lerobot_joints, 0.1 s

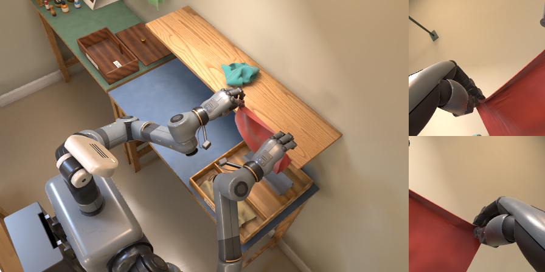R joints 34 34 -23 127 -11 -62 48, 618 -122 1354, 85 9 -53, 52 6 85, 0, tips 17 58 118, 25 67 124, 6 69 124, -14 63 120. L joints 43 32 -36 125 -21 -76 57, 603 74 1359, 85 0 -52, -52 0 -85, 0, tips 12 -51 119, 24 -49 124, 6 -65 122, -13 -54 121. Torso joints 759. Base. Camera 42 -456 2259, 36 44 -82, 82 -57 5
{"right_j1.pos": 33.6, "right_j2.pos": 33.6, "right_j3.pos": -23.4, "right_j4.pos": 127.3, "right_j5.pos": -11.3, "right_j6.pos": -62.3, "right_j7.pos": 47.6, "right_grip.pos": 0, "right_thumb_x.pos": 17.2, "right_thumb_y.pos": 57.8, "right_thumb_z.pos": 118.3, "right_index_x.pos": 25.4, "right_index_y.pos": 67.5, "right_index_z.pos": 124.0, "right_middle_x.pos": 5.6, "right_middle_y.pos": 68.6, "right_middle_z.pos": 123.5, "right_ring_x.pos": -14.0, "right_ring_y.pos": 62.8, "right_ring_z.pos": 120.0, "left_j1.pos": 43.1, "left_j2.pos": 32.4, "left_j3.pos": -35.9, "left_j4.pos": 125.1, "left_j5.pos": -21.5, "left_j6.pos": -75.9, "left_j7.pos": 57.1, "left_grip.pos": 0, "left_thumb_x.pos": 11.6, "left_thumb_y.pos": -50.6, "left_thumb_z.pos": 119.4, "left_index_x.pos": 23.6, "left_index_y.pos": -48.8, "left_index_z.pos": 124.4, "left_middle_x.pos": 5.6, "left_middle_y.pos": -65.5, "left_middle_z.pos": 122.3, "left_ring_x.pos": -13.2, "left_ring_y.pos": -53.9, "left_ring_z.pos": 120.9, "t1.pos": 758.7, "forward.pos": 0.0, "left.pos": 0.0, "turn_left.pos": 0.0}

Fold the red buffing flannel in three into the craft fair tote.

{"right_j1.pos": 37.2, "right_j2.pos": 34.5, "right_j3.pos": -21.8, "right_j4.pos": 130.4, "right_j5.pos": -4.5, "right_j6.pos": -70.5, "right_j7.pos": 45.2, "right_grip.pos": 0, "right_thumb_x.pos": 21.5, "right_thumb_y.pos": 74.0, "right_thumb_z.pos": 108.4, "right_index_x.pos": 24.4, "right_index_y.pos": 52.5, "right_index_z.pos": 119.1, "right_middle_x.pos": 5.6, "right_middle_y.pos": 61.6, "right_middle_z.pos": 121.5, "right_ring_x.pos": -14.0, "right_ring_y.pos": 61.7, "right_ring_z.pos": 120.0, "left_j1.pos": 46.7, "left_j2.pos": 31.7, "left_j3.pos": -34.5, "left_j4.pos": 127.7, "left_j5.pos": -15.9, "left_j6.pos": -83.1, "left_j7.pos": 53.7, "left_grip.pos": 0, "left_thumb_x.pos": 20.1, "left_thumb_y.pos": -70.2, "left_thumb_z.pos": 109.3, "left_index_x.pos": 21.9, "left_index_y.pos": -29.7, "left_index_z.pos": 115.3, "left_middle_x.pos": 5.6, "left_middle_y.pos": -64.0, "left_middle_z.pos": 121.4, "left_ring_x.pos": -13.4, "left_ring_y.pos": -53.8, "left_ring_z.pos": 120.9, "t1.pos": 758.7, "forward.pos": 0.0, "left.pos": 0.0, "turn_left.pos": 0.0}
